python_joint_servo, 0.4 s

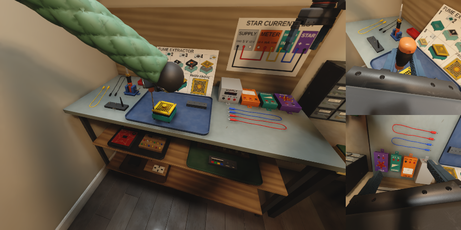R joints -14 122 23 95 121 -92 17, 671 -585 1147, 0 0 -100, 0 100 0, 110. L joints 136 16 -126 128 58 -89 -47, 697 27 1026, 86 33 -38, 37 -93 2, 32. Torso joints 489. Camera 144 -13 1261, 78 -8 -62, -11 -99 0
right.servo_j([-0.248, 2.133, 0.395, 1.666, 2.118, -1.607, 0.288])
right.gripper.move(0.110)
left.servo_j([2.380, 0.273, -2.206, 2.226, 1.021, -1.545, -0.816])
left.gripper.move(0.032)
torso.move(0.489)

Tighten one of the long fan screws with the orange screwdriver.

right.servo_j([-0.249, 2.133, 0.395, 1.665, 2.118, -1.607, 0.287])
left.servo_j([2.394, 0.389, -2.242, 2.310, 0.795, -1.319, -0.940])
left.gripper.move(0.023)
